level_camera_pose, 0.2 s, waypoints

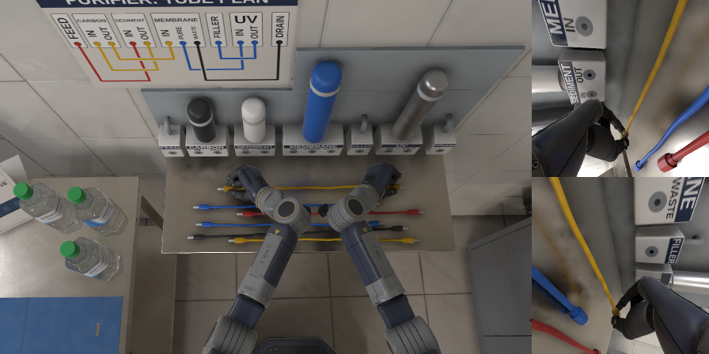R 327 1169 373, 74 67 -1, 5 -4 100, 2, tips 15 33 124, 16 57 125, 6 45 63, -9 41 57, -21 41 52. L -92 1168 366, -74 67 -1, 6 4 -100, 1, tips 14 -36 124, 16 -58 125, 6 -44 65, -9 -41 58, -21 -40 52. Base. Camera 1212, 0 95 32, 100 0 0
R582792343574567499505496600002t500500500i500500500m500500500r500500500l500500500 L477792342426567499506504400001t500500500i500500500m500500500r500500500l500500500 B500500500

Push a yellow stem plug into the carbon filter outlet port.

R579786342572567519478496598000t502513496i502487495m500501499r499503499 L475786341427566517479503402000t504474488i505525488m500500499l500499499
